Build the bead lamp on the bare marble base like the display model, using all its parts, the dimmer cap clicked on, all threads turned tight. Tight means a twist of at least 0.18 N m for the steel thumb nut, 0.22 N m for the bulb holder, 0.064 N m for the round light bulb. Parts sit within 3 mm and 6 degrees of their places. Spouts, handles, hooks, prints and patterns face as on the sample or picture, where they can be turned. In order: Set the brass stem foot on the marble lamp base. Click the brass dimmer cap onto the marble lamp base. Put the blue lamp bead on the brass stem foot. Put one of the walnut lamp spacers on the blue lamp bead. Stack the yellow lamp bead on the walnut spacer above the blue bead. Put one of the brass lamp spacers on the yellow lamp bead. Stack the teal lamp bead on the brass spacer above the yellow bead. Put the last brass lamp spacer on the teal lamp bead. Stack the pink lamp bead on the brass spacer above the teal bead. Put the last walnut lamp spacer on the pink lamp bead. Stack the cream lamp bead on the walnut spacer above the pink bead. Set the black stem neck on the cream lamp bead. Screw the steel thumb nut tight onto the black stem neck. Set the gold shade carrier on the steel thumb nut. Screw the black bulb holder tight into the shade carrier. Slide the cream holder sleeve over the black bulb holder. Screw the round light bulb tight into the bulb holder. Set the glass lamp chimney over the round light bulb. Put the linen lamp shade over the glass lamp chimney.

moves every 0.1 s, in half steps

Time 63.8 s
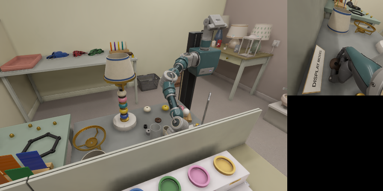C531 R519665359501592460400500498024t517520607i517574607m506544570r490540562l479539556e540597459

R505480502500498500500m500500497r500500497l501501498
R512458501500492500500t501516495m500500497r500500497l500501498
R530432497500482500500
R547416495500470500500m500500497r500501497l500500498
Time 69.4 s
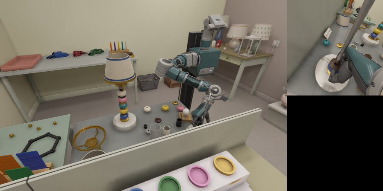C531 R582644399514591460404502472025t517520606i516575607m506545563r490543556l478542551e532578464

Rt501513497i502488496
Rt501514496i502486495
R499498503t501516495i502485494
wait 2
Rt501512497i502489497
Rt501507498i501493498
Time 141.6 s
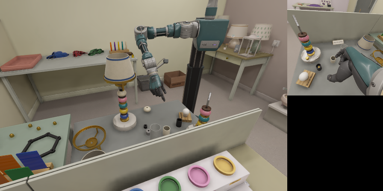C531 R529613437550586491481500402047t515504624i515589626m506543574r490540566l478539559e495538538

R435544525499484498500
R425564524498488496500
R420582524498492496500
R422594527497498495500
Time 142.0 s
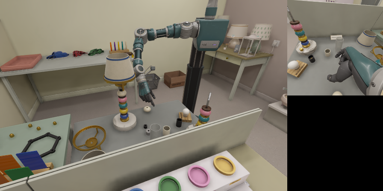C531 R513628441552585494488500401047t515504624i515589626m506544574r490540566l478539559e496542537

R434584534498504496500
R454560543498506496500
R470534548
R476528552499504498500
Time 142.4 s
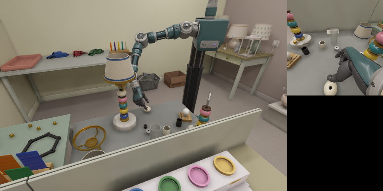C531 R503639450554584492485500401047t515504624i515589626m506544574r490540566l478539559e497549539

R477528553499504498500
R483528557498504496500
R488524562
R491524560499502498500
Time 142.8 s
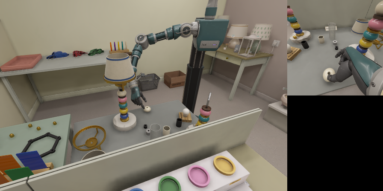C531 R499645461555583490483499402047t515504624i515589626m506544574r490540566l478539559e497553547

R501528544e510534535
R508530525e512538521
R508518512
hold
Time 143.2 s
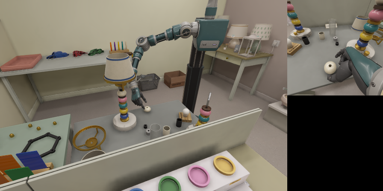C531 R500650466556582489482499402047t515504624i515589626m506544574r490540566l478539559e499558552

hold
R507508501
R513520500
R519532497e517546503
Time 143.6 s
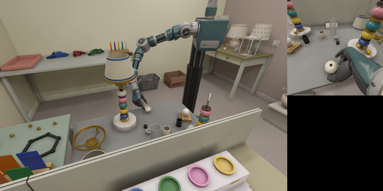C531 R501653466556582489482499402047t515504624i515589626m506544574r490540566l478539559e500560552

R518534496t500503500i500499500e520554504
R517530498t500508500i500493500e519546502
R513520500500500500500t500512500i500490500e513532500
R507510501t500511500i500490500e508518498
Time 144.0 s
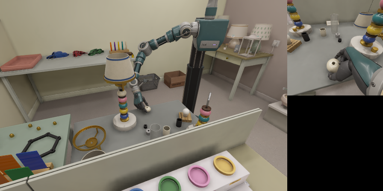C531 R504659465556582490482499402035t515513624i515582626m506544574r490540566l478539559e503569553

Rt500510500i500489500
Rt501500500i500497500
Rt501508499i501490499m500500498r500500498l501500499
Rt501516497i502483497m500500497r500500497l501500497
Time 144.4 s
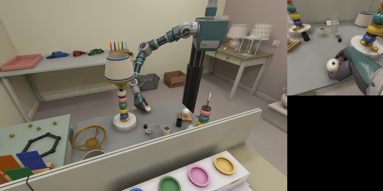C531 R504659465556582490482499402033t516514625i515579626m506544573r490540565l479539559e503569553

Rt500520497i502481497m500500497
R503496501t501522496i502479496m500500497r500500497
R506482499m500500497r500500497l501501497
R511462495t501522496m500500497e495484512
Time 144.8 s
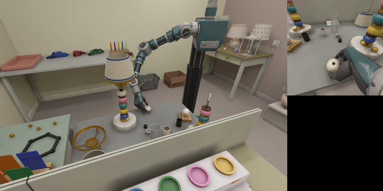C531 R504658465556582490482500402031t515515624i515579626m506544570r490540562l479539556e503568553

R522438480500500500500m500500497r500500497e491474513
R535424467m500500497r500501497l500500498e488468508
R550416449
R563414438m500500497r500501498l500501498
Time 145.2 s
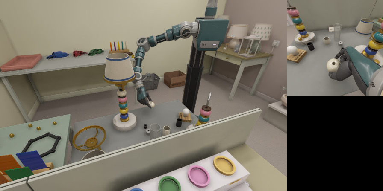C531 R512642456556582490482500402031t514515624i515579626m506544566r490541558l479540553e500561554

R569412433
R572412433
R573412435m500501498r500501499l500501499
R574412437
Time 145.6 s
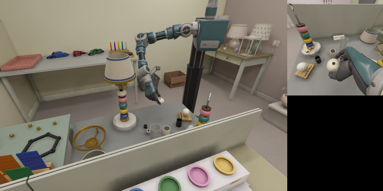C531 R527624443556582490483499402032t514515624i515579626m506545564r490542557l478541551e497551547

R574412437
R576412438t503522496r499501499
R579412439
R579414439
